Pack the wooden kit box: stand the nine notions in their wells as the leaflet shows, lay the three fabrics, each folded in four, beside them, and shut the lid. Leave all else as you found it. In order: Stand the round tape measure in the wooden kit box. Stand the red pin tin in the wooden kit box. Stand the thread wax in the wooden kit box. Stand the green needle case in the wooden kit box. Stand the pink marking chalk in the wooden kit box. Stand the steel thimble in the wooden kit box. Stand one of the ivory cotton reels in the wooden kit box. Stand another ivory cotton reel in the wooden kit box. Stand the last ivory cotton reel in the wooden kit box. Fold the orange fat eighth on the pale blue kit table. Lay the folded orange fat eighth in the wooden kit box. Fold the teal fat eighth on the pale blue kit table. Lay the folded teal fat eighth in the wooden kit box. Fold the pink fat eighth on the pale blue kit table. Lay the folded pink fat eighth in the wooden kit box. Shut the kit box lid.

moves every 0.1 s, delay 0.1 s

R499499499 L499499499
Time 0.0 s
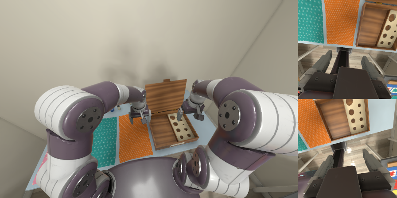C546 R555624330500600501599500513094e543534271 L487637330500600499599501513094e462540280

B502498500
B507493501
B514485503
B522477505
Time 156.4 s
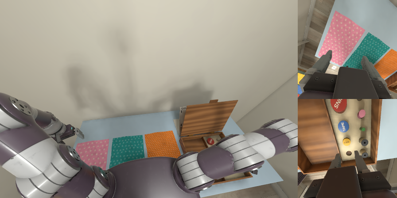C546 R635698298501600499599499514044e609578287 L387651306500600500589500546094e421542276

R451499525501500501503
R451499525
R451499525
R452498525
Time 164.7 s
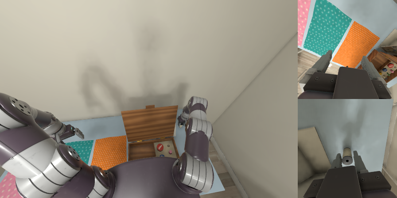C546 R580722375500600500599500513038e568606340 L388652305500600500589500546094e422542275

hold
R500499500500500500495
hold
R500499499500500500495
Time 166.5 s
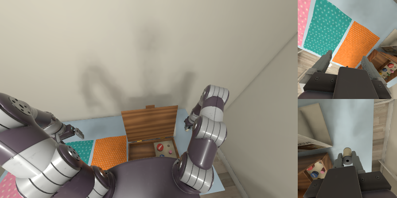C546 R584698347500600501599500514029e574574325 L388652306500600500589500546094e422542276

R477493453
R465495463
R457496472
R451498481
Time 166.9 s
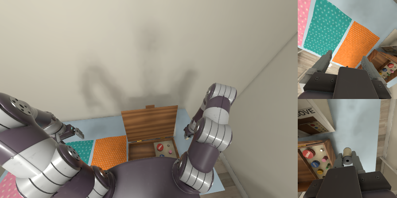C546 R573695331500600501599500513029e568569323 L388651306500600500589500546094e421542276

R450498487
R453499490
R458500491
R466500492
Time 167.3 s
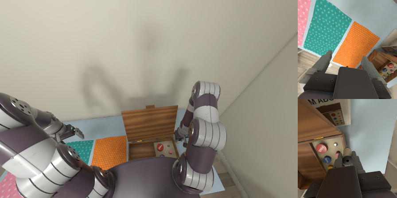C546 R551695325501600500599499513029e551569325 L388652306500600500589500546094e422542276

R475499494
R487499497
R495500499
R500500499500500500500
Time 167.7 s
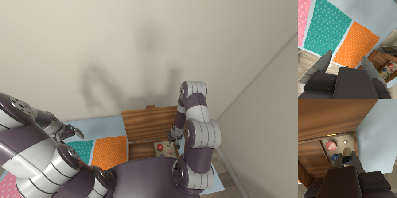C546 R544695324500600500599500513029e545569326 L388652306500600500589500546094e422542276

hold
hold
B499500500
B493502500
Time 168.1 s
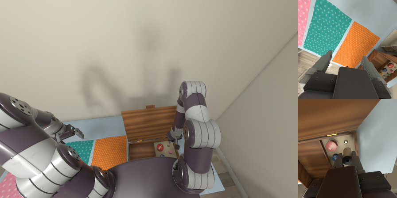C546 R544695324500600500599500514029e544569326 L388652306500600500589500546094e422542276

B482506500
B470511500
B458515500
B448519500
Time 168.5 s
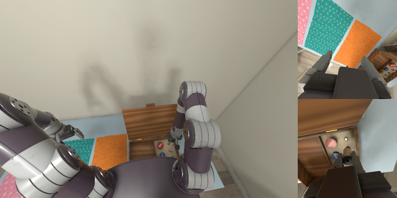C547 R544695322500600500599500514029e544568323 L388651304500600500589500546094e422541273

B442521500
B439522500
B440521500
B444520500
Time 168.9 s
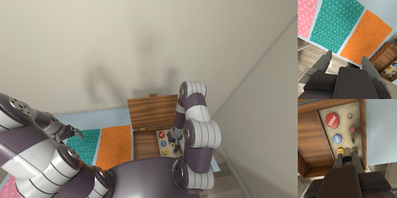C546 R544695324500600500599500514029e544569324 L388651306500600500589500546094e422542274

B449518500
B459515501
B469511501
B482507500
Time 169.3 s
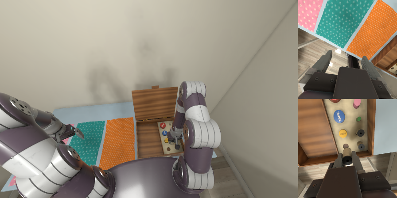C546 R544695325500600501599500514029e544569326 L388651306500600500589500546094e422542276

hold
hold
hold
hold
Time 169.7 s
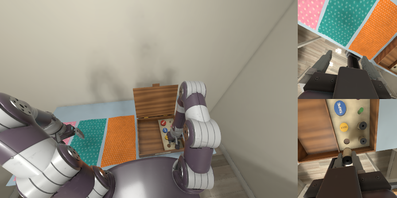C546 R544695324500600500599500514029e544569326 L388652306500600500589500546094e422542276

hold
hold
hold
hold
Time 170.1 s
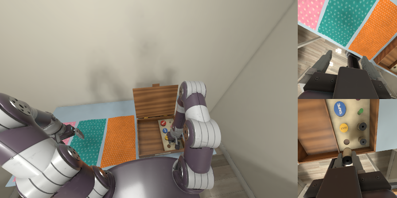C546 R544695324500600500599500514029e544569326 L388652306500600500589500546094e422542276

hold
hold
R500509500
R500518500
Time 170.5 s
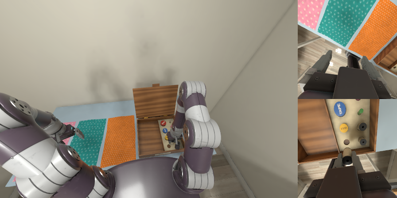C546 R544696324500600500599500514029e544570327 L388652306500600500589500546094e422542276

R500525500
R500527500500500500500
R500526500
R500524499
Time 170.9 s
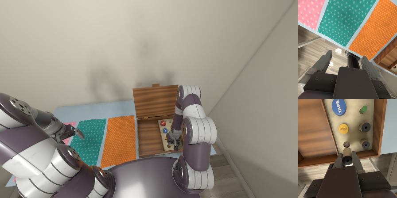C546 R544706324500600499599500514029e544582332 L388652306500600500589500546094e422542276

R500519498
R500513498
R501506499
hold
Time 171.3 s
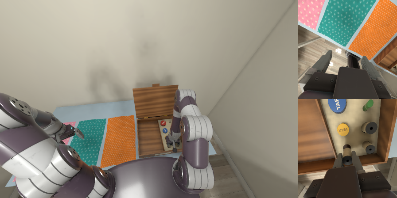C546 R543714324500600500599500514029e544589335 L388652306500600500589500546094e422542276

hold
R500499499
R500500500
R499502501
R499505503
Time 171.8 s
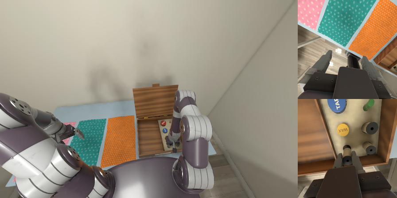C546 R543715325500600500599500513029e544589335 L388652306500600500589500546094e422542276

R499507502
R500508500
R500508499
R501508499
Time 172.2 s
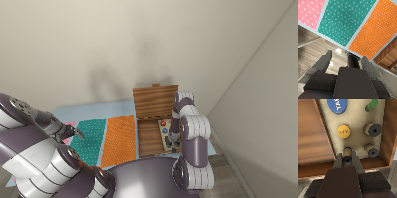C546 R543719325500600500599500514029e543592336 L388652306500600500589500546094e422542276

R501507499
R501506499
R500504500
hold
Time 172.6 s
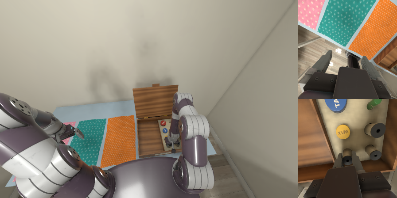C546 R543721325500600500599500514029e543595337 L388652306500600500589500546094e422542276

hold
hold
R501499499500500500512
hold
hold
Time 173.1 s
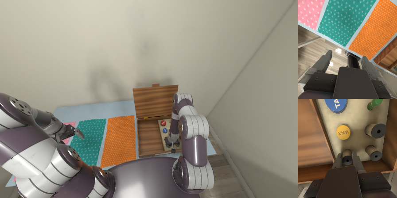C546 R543721325500600500599500514041e543595337 L388652306500600500589500546094e422542276

hold
R500495499
R500488499
R500478499
R501470499
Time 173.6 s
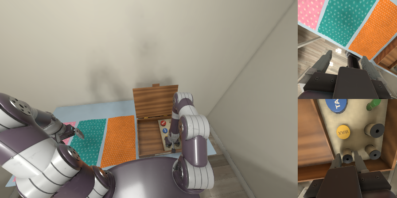C546 R543718325500600500599500514041e543590335 L388652306500600500589500546094e422542276

R501466499
R501465500
R500468500
R500476500
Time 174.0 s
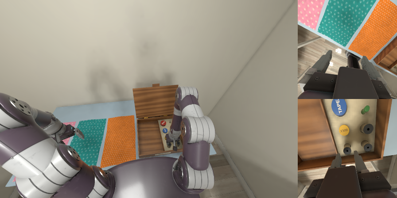C546 R543702326500600500599500514041e543576330 L388652306500600500589500546094e422542276

R500485499
hold
hold
R501500499
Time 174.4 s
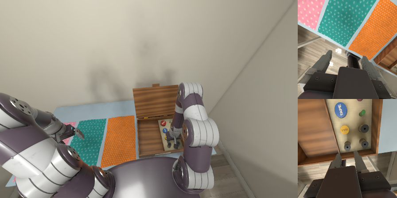C546 R543698325500600500599500514041e543572328 L388652306500600500589500546094e422542276

hold
hold
B500500501
B501500508
B503499521
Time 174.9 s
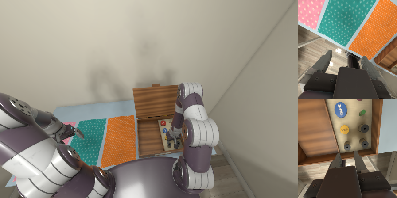C546 R543698326500600500599500514041e544572327 L388652306500600500589500546094e422542276

B505498536
B507497549
B508497560
B509497569
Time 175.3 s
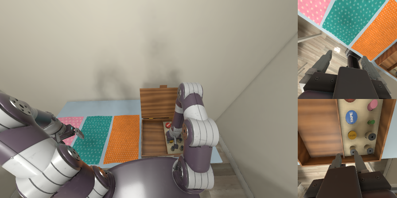C546 R543699325500600500599500514041e545572326 L388652306500600500589500546094e422542277

B510497575
B511496576
B510496575
B509497569
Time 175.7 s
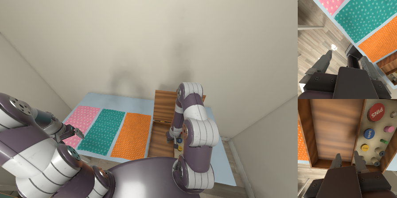C546 R543699325500600500599500514041e545572326 L388652306500600500589500546094e423542277

B508497560
B507498548
B505498534
B502499519
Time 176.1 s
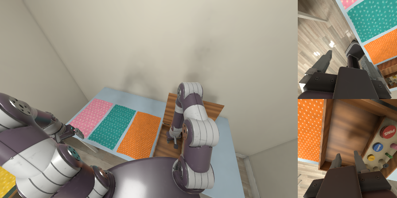C546 R543698325500600500599500514041e543572328 L388652306500600500589500546094e422542276

hold
hold
hold
hold
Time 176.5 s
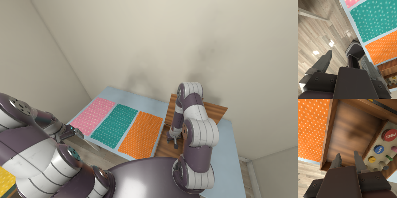C546 R543698325500600500599500514041e543572328 L388651306500600500589500546094e422542276

hold
R497499502500497500500 L508504506500499500500
R493498504500494500500 L516510514500497500493
R489498507500490500500 L525516522500495500500
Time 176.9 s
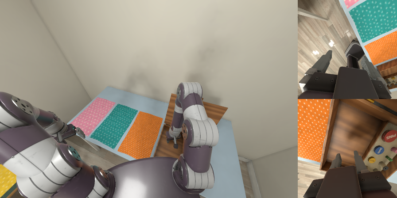C546 R541698327500600500598500517041e542572328 L391654309500600500588500548089e422543278

R486498509500487500500 L531519528501494500493
R485498509500487501500 L534521530501494500500
R485497510500487501500 L534521531501494500495
R485497510500486500500 L535522530501494499500
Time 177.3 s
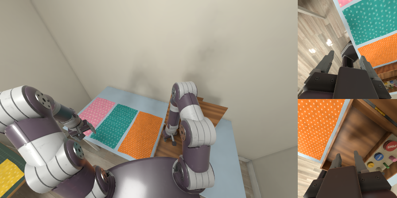C546 R535697330500600499594500535041e536571327 L403662321499600499583501555077e425547289

R485498510501486500500 L535521530501494499495
R485498510501487500500 L534521530501494499500
R486497510500487500500 L535522530501494499496
R486498510500487500500 L535522531501494499500
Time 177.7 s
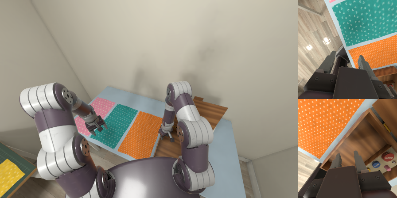C546 R528697335500600500585500553041e530571327 L417672333500600499578501563068e430554301

R486499509500486500500 L535521531501494500495
R487501508500487500500 L534521530501494500500
R488502508500487500500e492505497 L534522529501494499495e510513516
R488504508501487501500 L534523529501494499500e518525525
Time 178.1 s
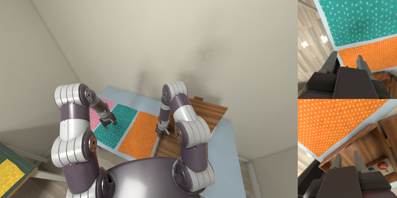C546 R522697339500600500571500570041e526571326 L432681347500600499571501570058e437562312

R488505507501486501504 L533525528501493499497
R487510508500486500500 L533528527501491500500
R487514508500487500507 L532531524501488499500
R489518508500487500500 L530534522501486499500
